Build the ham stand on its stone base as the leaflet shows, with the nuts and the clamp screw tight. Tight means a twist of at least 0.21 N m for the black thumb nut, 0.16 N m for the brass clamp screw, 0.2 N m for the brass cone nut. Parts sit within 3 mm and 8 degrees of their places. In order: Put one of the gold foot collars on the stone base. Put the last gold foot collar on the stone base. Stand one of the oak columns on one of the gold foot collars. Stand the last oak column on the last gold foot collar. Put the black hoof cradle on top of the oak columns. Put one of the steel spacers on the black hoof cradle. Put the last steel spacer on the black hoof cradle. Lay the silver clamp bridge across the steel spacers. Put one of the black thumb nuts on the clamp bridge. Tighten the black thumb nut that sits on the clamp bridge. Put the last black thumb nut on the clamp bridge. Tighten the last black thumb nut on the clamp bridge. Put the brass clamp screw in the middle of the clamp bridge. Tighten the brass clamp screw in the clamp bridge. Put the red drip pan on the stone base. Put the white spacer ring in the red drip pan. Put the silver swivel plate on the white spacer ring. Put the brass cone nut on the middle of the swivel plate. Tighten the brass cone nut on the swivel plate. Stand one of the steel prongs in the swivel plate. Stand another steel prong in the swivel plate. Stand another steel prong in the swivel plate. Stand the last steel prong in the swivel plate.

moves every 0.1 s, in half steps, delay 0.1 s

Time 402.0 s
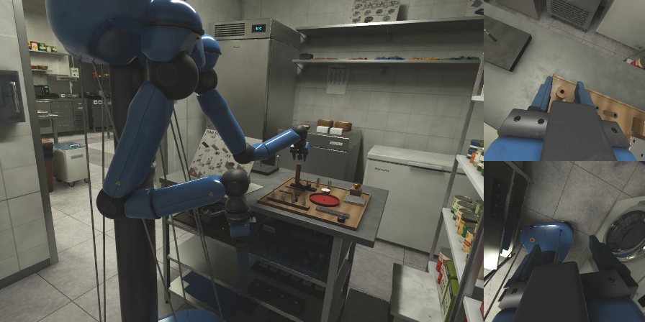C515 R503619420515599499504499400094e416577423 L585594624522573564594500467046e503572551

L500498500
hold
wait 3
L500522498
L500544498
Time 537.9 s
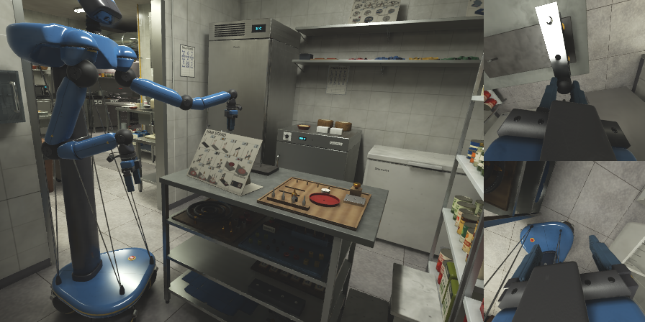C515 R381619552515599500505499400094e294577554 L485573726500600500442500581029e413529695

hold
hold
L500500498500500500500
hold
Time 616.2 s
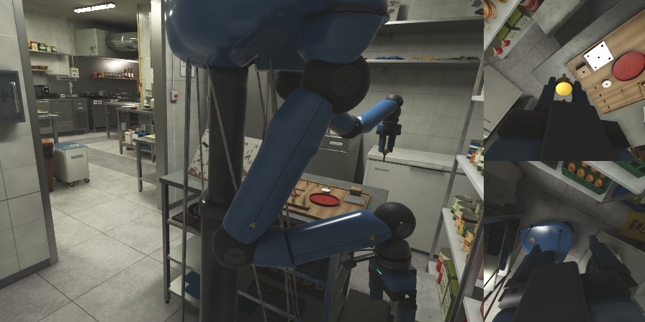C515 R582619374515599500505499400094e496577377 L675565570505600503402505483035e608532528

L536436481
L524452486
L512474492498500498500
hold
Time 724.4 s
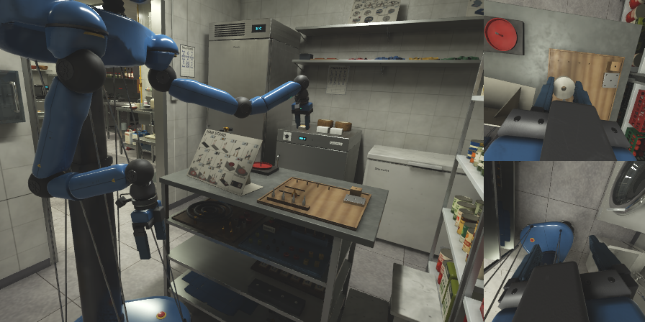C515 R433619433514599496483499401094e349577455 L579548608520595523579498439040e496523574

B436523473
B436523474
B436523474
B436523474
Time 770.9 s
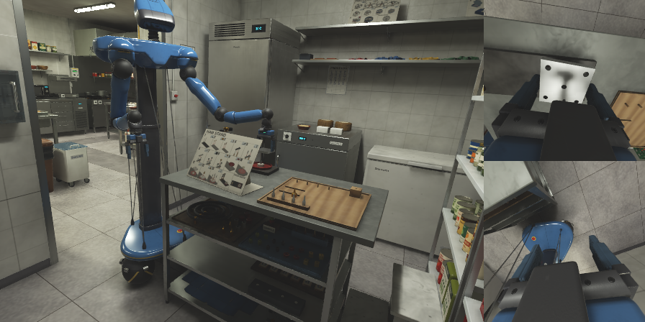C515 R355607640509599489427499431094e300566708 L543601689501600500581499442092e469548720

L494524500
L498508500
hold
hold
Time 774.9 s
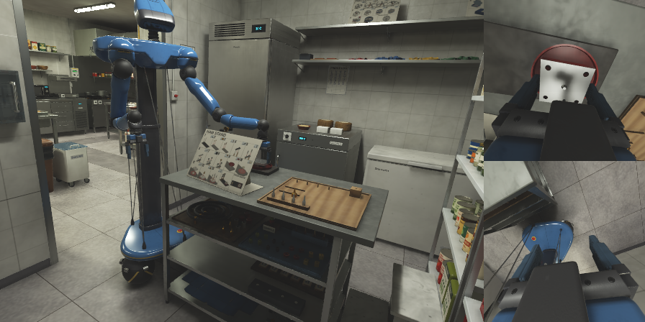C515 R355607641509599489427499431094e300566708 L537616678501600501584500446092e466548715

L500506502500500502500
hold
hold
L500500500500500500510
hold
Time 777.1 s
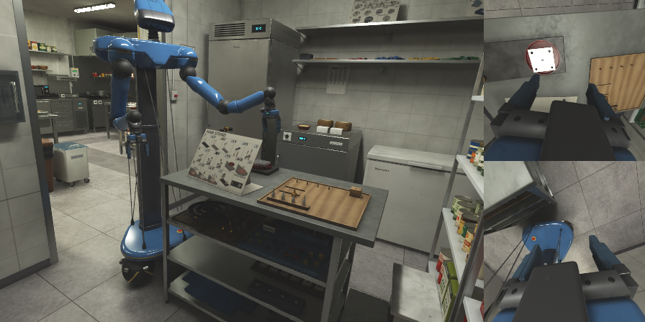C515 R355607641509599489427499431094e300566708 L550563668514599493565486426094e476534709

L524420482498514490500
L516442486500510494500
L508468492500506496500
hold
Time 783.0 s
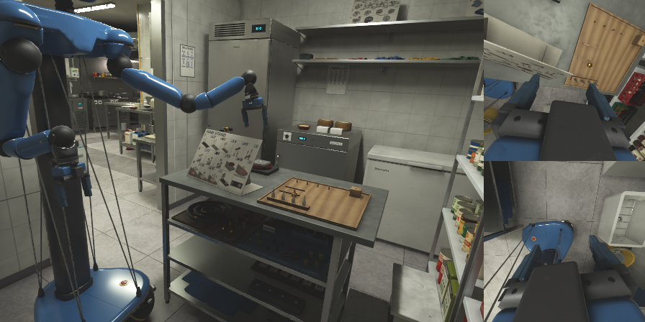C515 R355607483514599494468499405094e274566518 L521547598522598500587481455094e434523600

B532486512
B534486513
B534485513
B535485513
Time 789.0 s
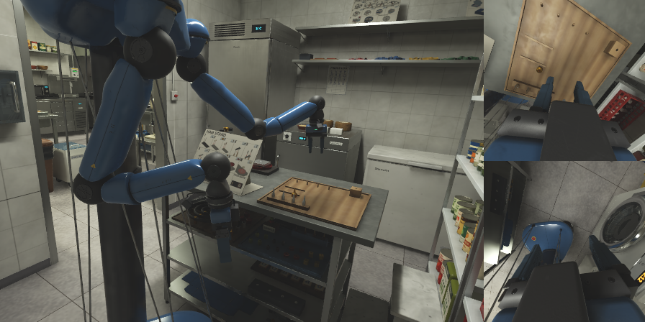C515 R490607416515599499502499400094e404566420 L590575574511599504595491469042e514544548

L442592481498516510500
L442592481498514510500
L444592481498514508500
L450588483498512508500
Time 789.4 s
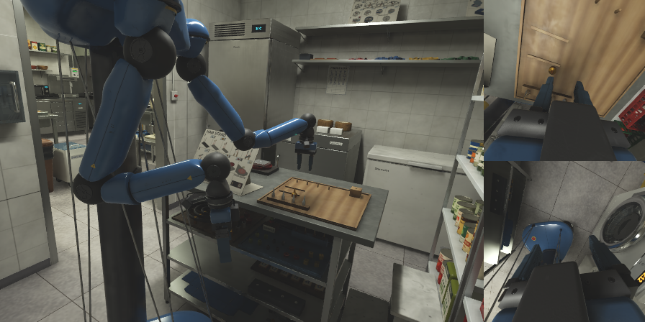C515 R490607416515599499502499400094e404566420 L578596570504600502591497459042e503555544

L458576487498510506500
L470564489498508504500
L484546494
L494530498
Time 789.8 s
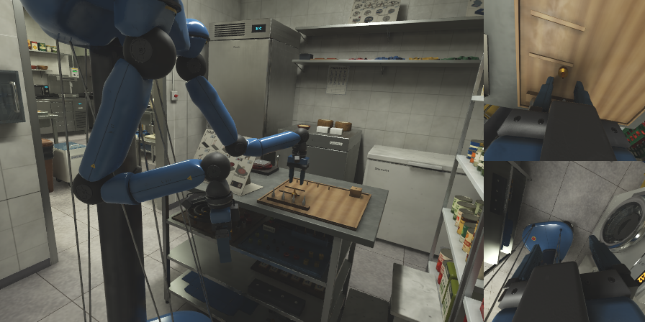C515 R490607416515599499502499400094e404566420 L570612567500600500588500452042e495561542

L498514500
hold
hold
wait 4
L500518502500500502500
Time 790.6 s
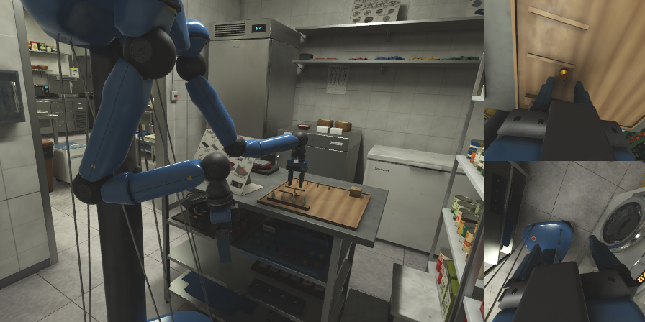C515 R490607416515599499502499400094e404566420 L569615567501600500588500452042e494562541

L500534502
L500538502
L500536502
L500534502
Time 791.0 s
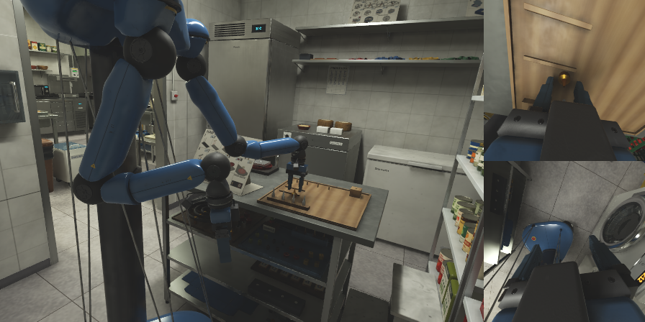C515 R490607416515599499502499400094e404566420 L569621567499600500588500452042e494562541

L500530500
L500518500
hold
hold
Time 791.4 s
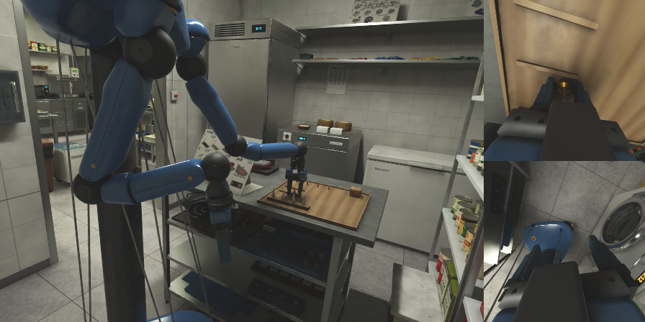C515 R490607416515599499502499400094e404566421 L569627568499600500588500452042e494561542

hold
L500500500500502500460
L500500500500502500460
L500498500500500500460
hold
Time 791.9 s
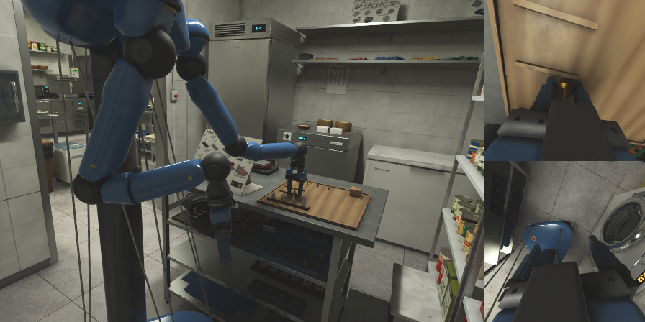C515 R490607416515599499502499400094e404566421 L569627568500600500587500451042e494561542

L500500500500500500470
hold
hold
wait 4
L502472502500498500500
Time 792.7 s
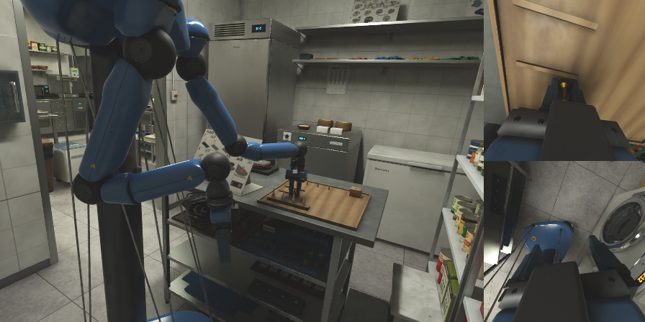C515 R490607416515599499502499400094e404566421 L569627568500600500588500452025e494561542

L508442508500494498500
L520420520500484498500
L531408533500476498500
L539404539502472496500
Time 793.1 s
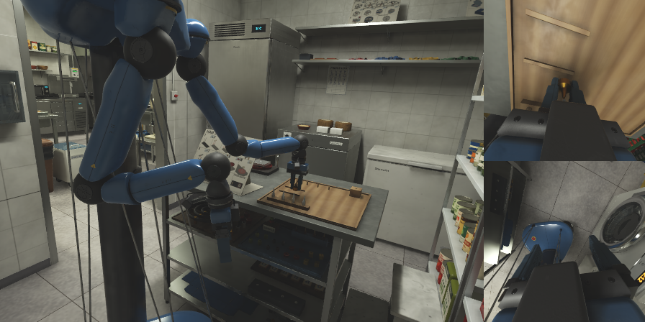C515 R490607416515599499502499400094e404566421 L572616570501600500590499457025e496560543

L539406539502472494500
L539406537500474494500
L539406539500472494500
L539406539502472494500
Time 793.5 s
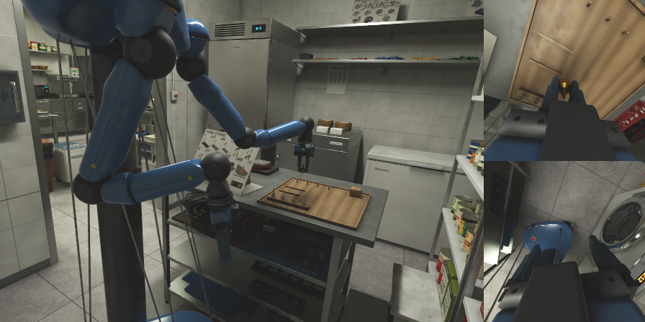C515 R490607416515599499502499400094e404566421 L580595578505600501597496477025e505552548

L539406539502474494500
L539406539500474494500
L539404539500472494500
L537406537500472496500
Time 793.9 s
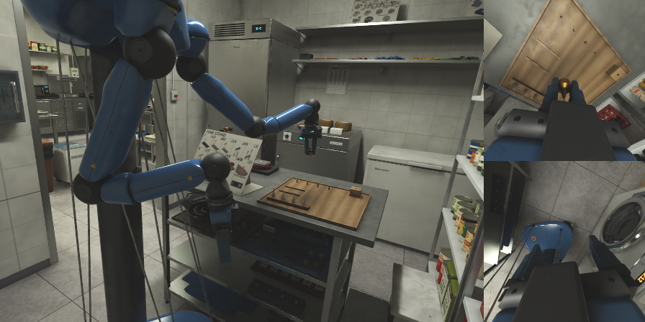C515 R490607416515599499502499400094e404566421 L589575587509600503600492497025e514541554

L537404537498472496500
L535404537498472494500
L531408535500474496500
L525424528500478498500
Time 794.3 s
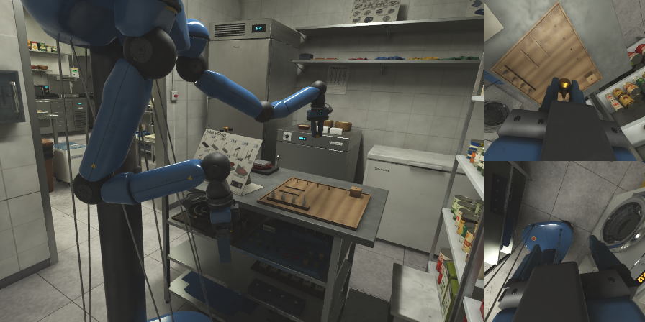C515 R490607416515599499502499400094e404566421 L598554595511599505597488519025e523524561

L520442520500484496500
L512470512500492496500
L504488504
hold
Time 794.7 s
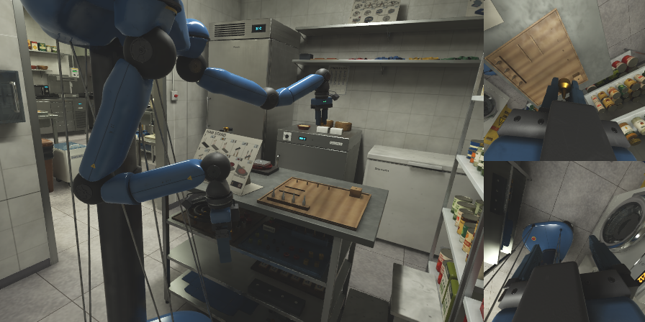C515 R490607416515599499502499400094e404566421 L602541600512599506594486531025e527511564

hold
hold
B498501500
B494503499
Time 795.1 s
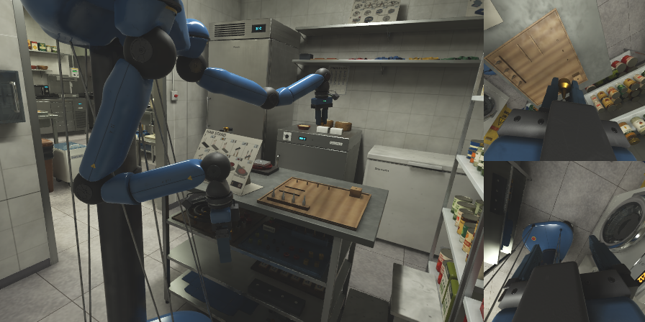C515 R490607416515599499502499400094e404566420 L602541600512599506594486531025e527511564

B489505497
B484507496
B480510495
B476512494
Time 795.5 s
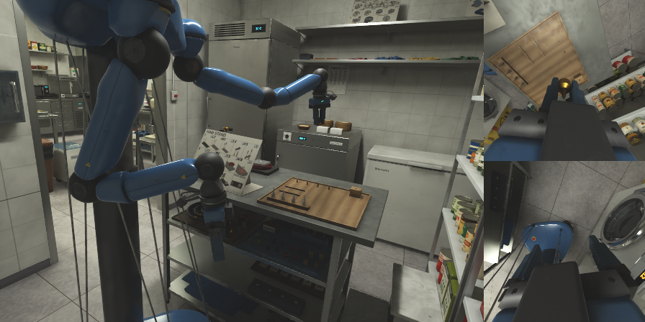C515 R485607418514599499501499400094e399566423 L598542601512599506594487530025e524511565

L496498502 B472513493
B468515492
B464517491
B461519491
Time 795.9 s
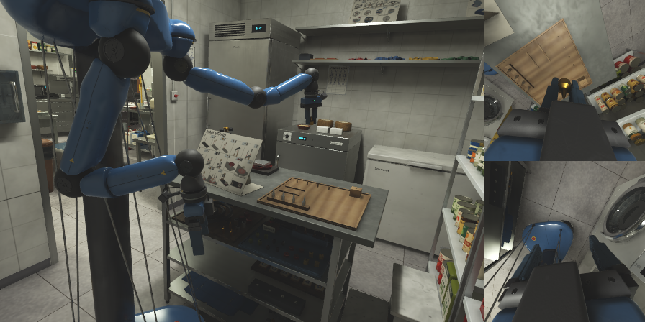C515 R471607424515599499499499400094e386566430 L588542604512599505595487528025e514511570

B458520490
B455522489
B452523489
B450524488
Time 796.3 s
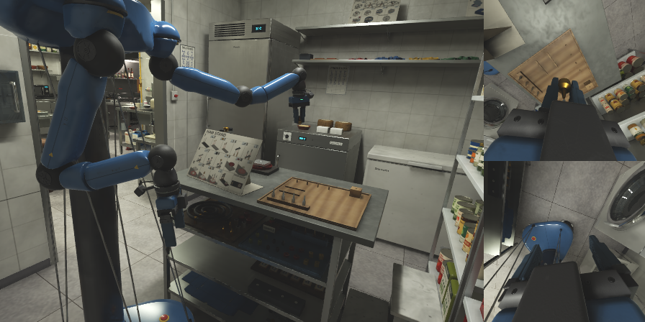C515 R450607433515599498496499400094e367566441 L574541609513599505596486525025e499511577

B448525487
B447526487
B446526487
B446526487
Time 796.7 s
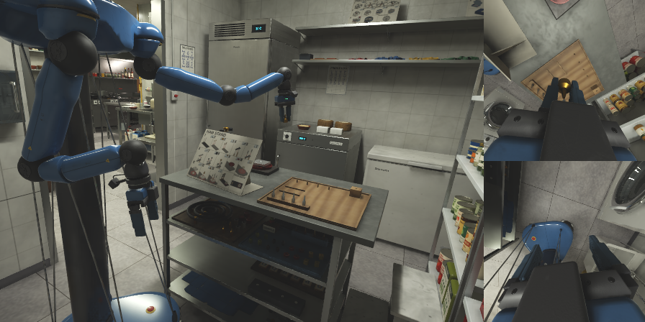C515 R426607444515599498492499400094e344566456 L556541616513599505597486521025e481511587

B445527487
B445527487
B445526486
B446526487
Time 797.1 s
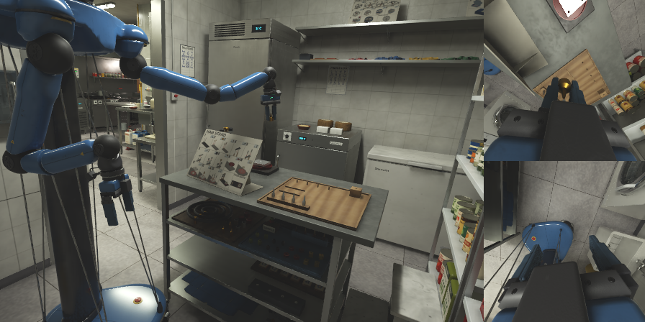C515 R402607458514599497488499401094e320566473 L539541624513599504598486517025e462511598

B447526487
B448525487
L502500500500498502500 B450523488
B453522489
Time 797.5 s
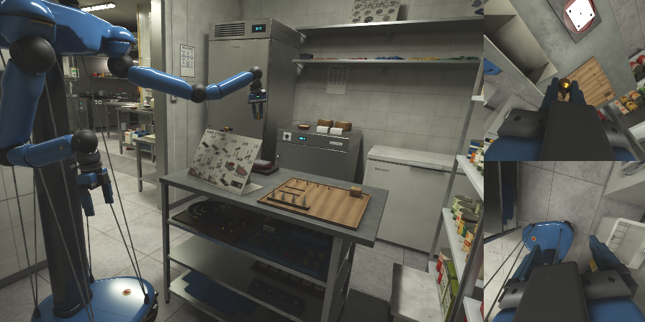C515 R378607471514599496484499401094e297566490 L522541632513599503598487514025e444511609

L500498498500500500500 B456522489
B459520490
B461519491
B464517491
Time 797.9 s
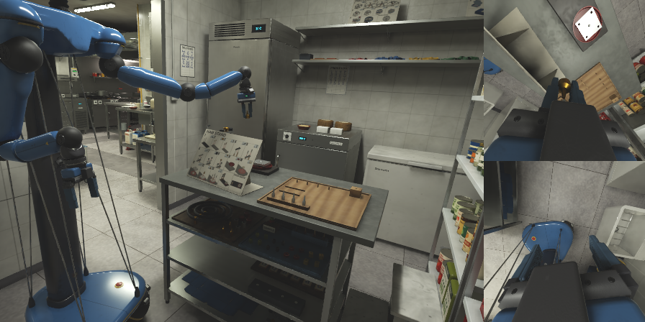C515 R360607483514599496480499402094e278566505 L508541640513599503599487511025e429511619

B469515492
B472513494
B476511495
B481509495
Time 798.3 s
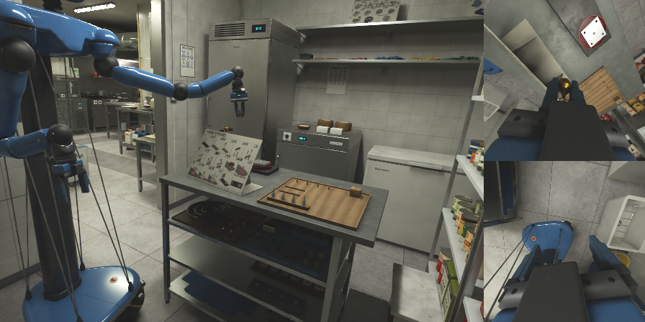C515 R347607492514599496478499402094e265566516 L499541645513599503599487509025e419511627

B486507496
B489505497
B494503499
B498502499
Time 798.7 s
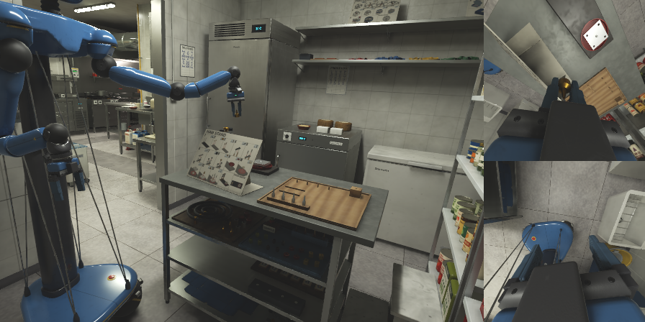C515 R341607496514599495477499403094e259566522 L495541647513599502599487508025e414511630

B499503498
B498506497
B498510495
B497514493
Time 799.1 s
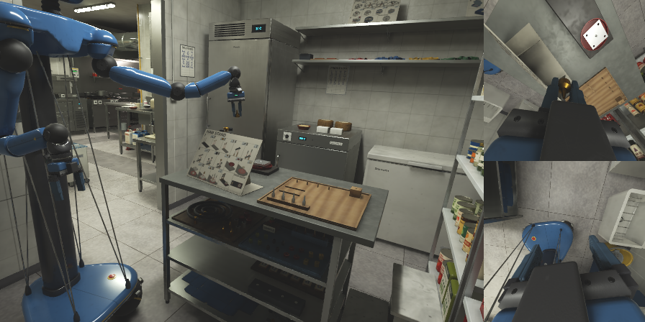C515 R341607497514599496477499403094e258566524 L496541647513599503599487507025e414511631

B495517491
B494521489
B494524487
B493527485
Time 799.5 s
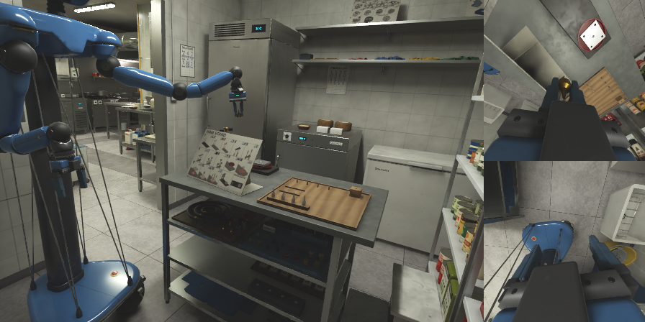C515 R339607505514599495474499404094e258566532 L498541650513599502599487504025e416511636

L502500500 B492530483
B492534482
B491537481
B490539479
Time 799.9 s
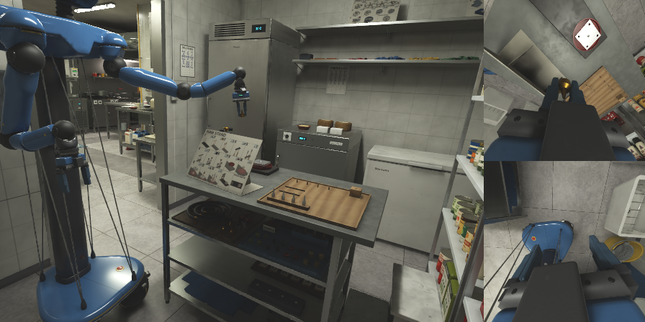C515 R337607516514599495469499405094e257566548 L503541653513599502599487499025e420510643

B490541477
B490543477
B489545476
B488547475
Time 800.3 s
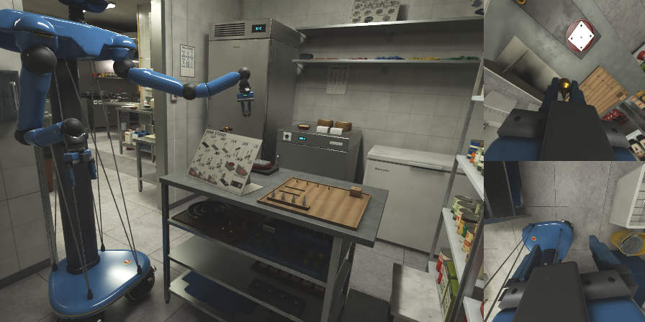C515 R335607533513599493462499407094e257566569 L510541658513599501599487492025e427510653

B488548474
B488549473
B488550473
B488551473
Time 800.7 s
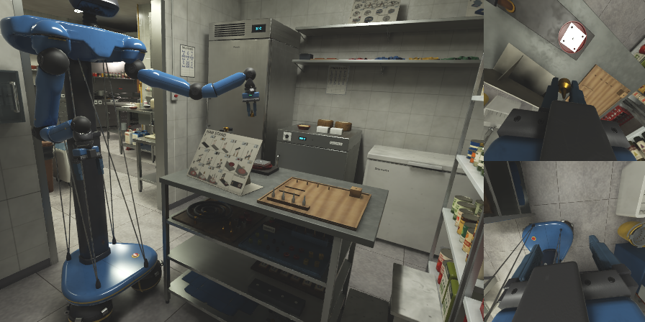C515 R333607552513599492455499411094e259566594 L519541662513599499598487484025e435510664

B488551473
B487551472
B487551472
B488550473
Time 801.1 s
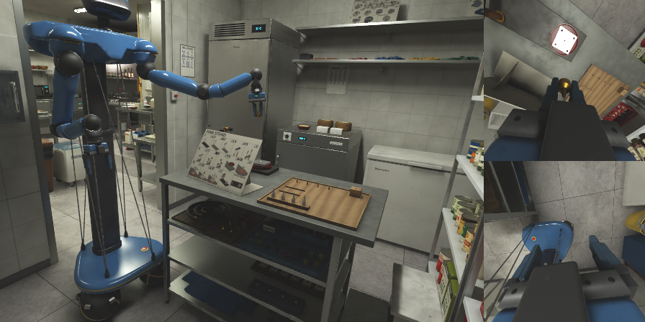C515 R334607572512599491447499415094e263566619 L528542665513599498596487475025e444510674

B488549474
B488548474
B489547475
B489546476
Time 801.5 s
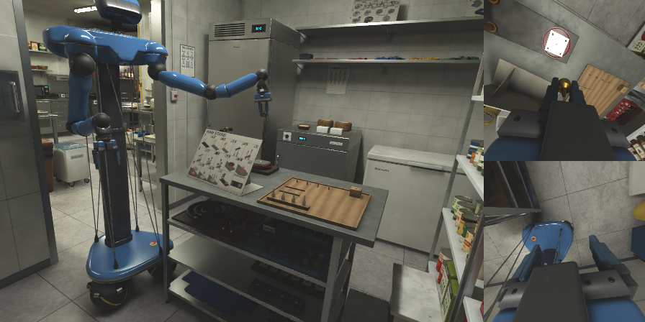C515 R336607591511599490440499420094e269566644 L537541668513599497594487468025e454510684

B489543477
B490541478
B491539479
B491537480
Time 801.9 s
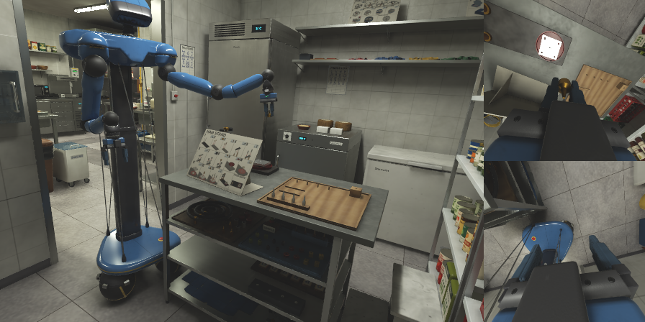C515 R339607607510599489435499424094e276566666 L545541671513599496591487461025e464510692

B491533482
B492531483
B493528485
B494525487
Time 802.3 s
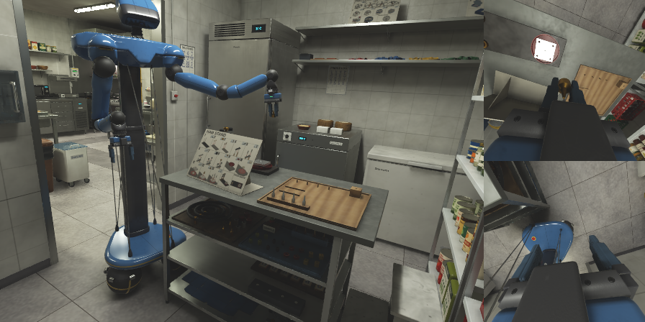C515 R342607619510599489431499428094e283566682 L551542671512599496589487456025e472510698

B494521489
B495517490
B496514492
B498510494
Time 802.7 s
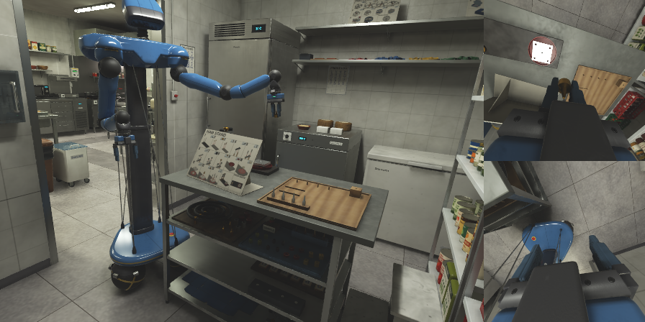C515 R344607627509599489429499430094e288566692 L555542672512599495588487453025e477510701

B499506497
B499503499
hold
hold
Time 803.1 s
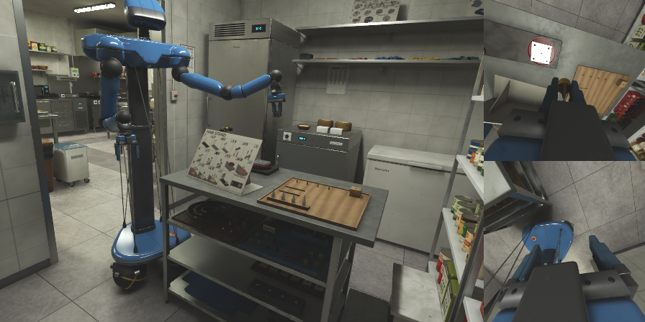C515 R345607629509599489428499431094e290566696 L556542672512599495587487453025e479510702

hold
hold
hold
hold
hold
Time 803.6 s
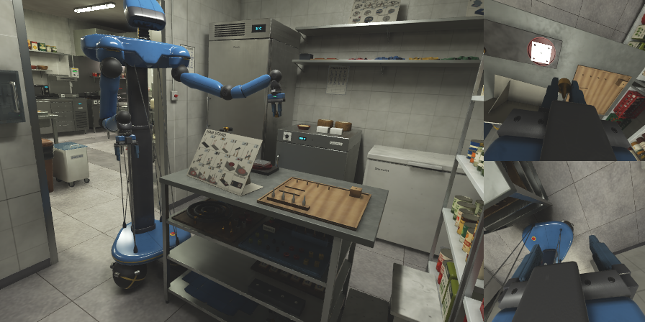C515 R345607629509599489428499431094e290566696 L556541672512599495587487453025e479510702

hold
L492520504500490502500
L484542506498480504500
L478562508498472504500
L476572512498466504500
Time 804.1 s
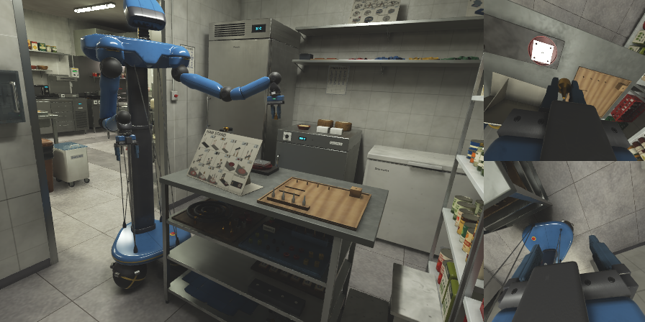C515 R345607629509599489428499431094e290566696 L554546673511599495591488459025e478514703

L474580512498464506500
L474578512498464506500
L474578512498464506500
L474578512500464506500
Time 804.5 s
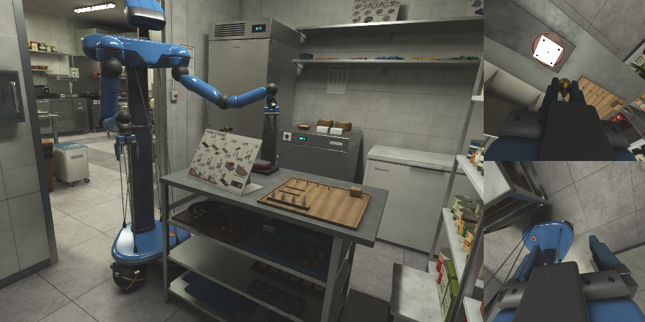C515 R345607629509599489428499431094e290566696 L549563675508600497599491485025e473527705

L472578511500464506500
L472576509500464504500
L472576509500464504500
L474578510500464504500
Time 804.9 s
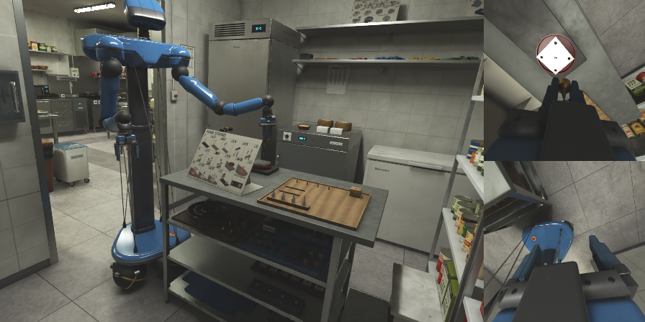C515 R345607629509599489428499431094e290566696 L543581677505600498599496513025e467537707

L474576512500464504500
L476572512500466504500
L478566510502472504500
L484556506502478502500
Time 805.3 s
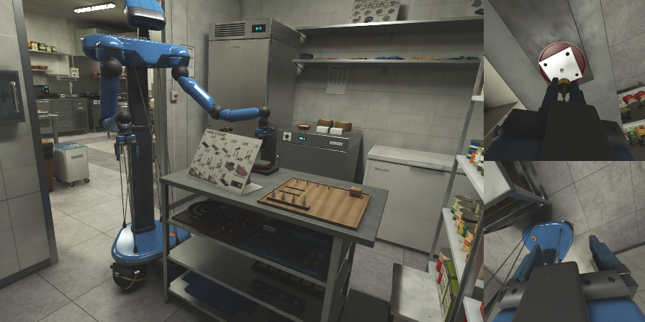C515 R345607629509599489428499431094e290566696 L537598680502600499592499539025e462544709

L490542504500486502500
L494526502
L498512500
hold
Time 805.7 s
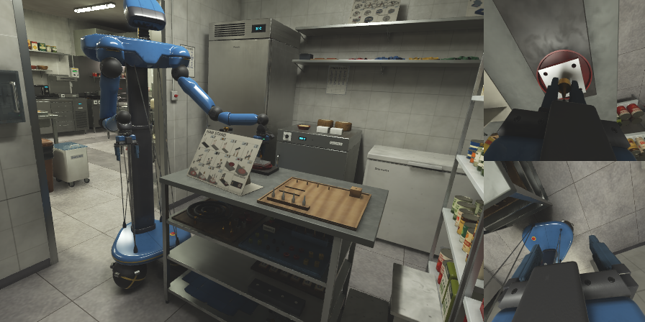C515 R345607629509599489428499431094e290566696 L535608681500600500587500550025e460545710

L500498500
hold
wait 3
L506500490
L512504482
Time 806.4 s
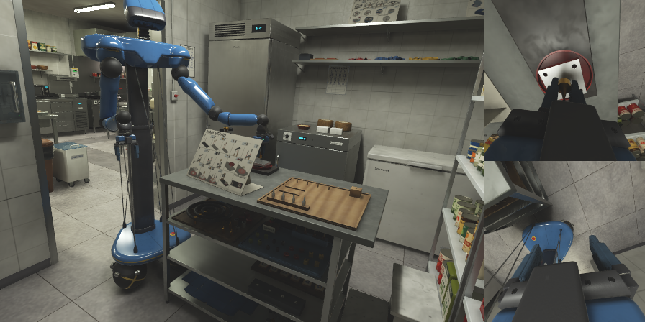C515 R345607629509599489428499431094e290566696 L535608681500600500587500549025e460545710

L510506486
L506508494
L502508498
L500508500
